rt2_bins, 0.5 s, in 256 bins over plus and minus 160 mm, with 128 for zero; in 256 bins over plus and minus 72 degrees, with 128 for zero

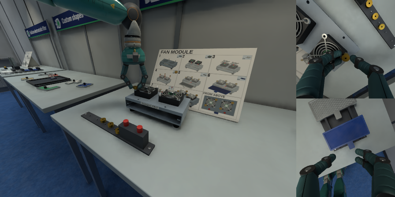R 367 -337 194, 25 -9 -96, -36 -93 -1, 47, tips 0 -33 145, 12 31 146, -12 31 146. L 507 314 120, 1 0 -100, -67 75 0, 19, tips 0 19 146, 12 -18 147, -12 -17 147. Base. Head 32 25. Camera 186 49 249, 77 48 -42, 53 -85 0

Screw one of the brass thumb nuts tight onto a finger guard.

0 128 128 128 128 128 128 158 128 128 128 128 128 128 128 128 128 128 128 128 128 128 125 255 128 124 127 128 132 127 128 132 128 128 128 128 128 128
